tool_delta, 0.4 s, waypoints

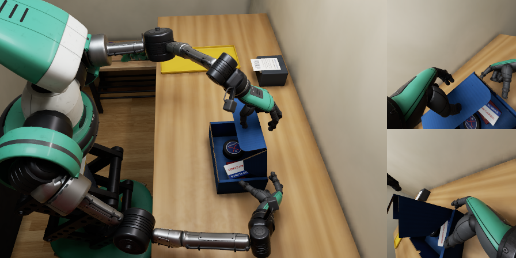R 195 827 474, -36 24 90, 92 27 29, 92, tips 3 -1 124, 24 106 124, 6 106 126, -10 40 66, -21 39 59. L 186 682 569, 7 100 -1, -100 7 6, 57, tips 15 -11 124, 24 -83 125, 6 -84 125, -10 -40 66, -22 -39 59. Base. Camera 1775, 0 78 63, 100 0 0

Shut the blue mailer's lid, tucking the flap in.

R500500498500500500504t511490499i500501500m500500500r500500500l499500500 L506546551494500500498t500498500i500501500m500501500r500500500l500500500 B500500500
